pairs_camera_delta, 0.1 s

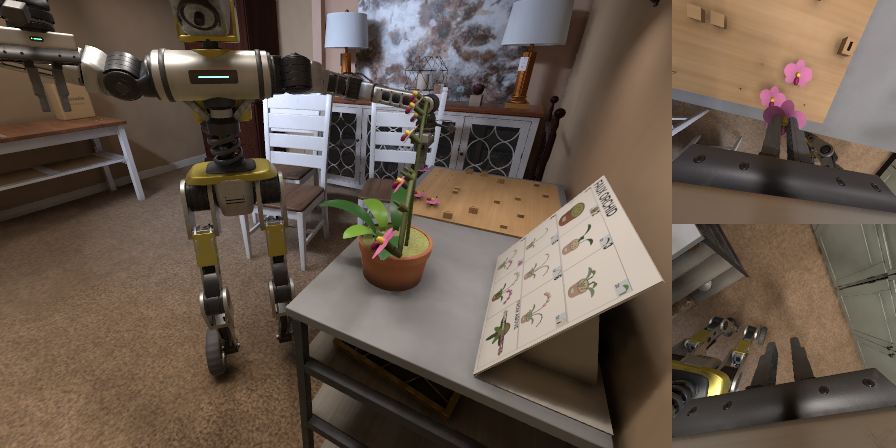R -531 -225 595, 3 94 34, -70 26 -66, 19. L 310 -212 1135, 2 89 45, -46 41 -79, 10. Base. Camera 1244, 0 -89 -46

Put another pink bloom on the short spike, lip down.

R: position x=+0 y=+0 z=+0 | L: position x=-40 y=-19 z=-35 rotation rx=-0.5 ry=-1.0 rz=-0.1 grip=-10 | base forward=+0 left=+0 turn_left=+0.0
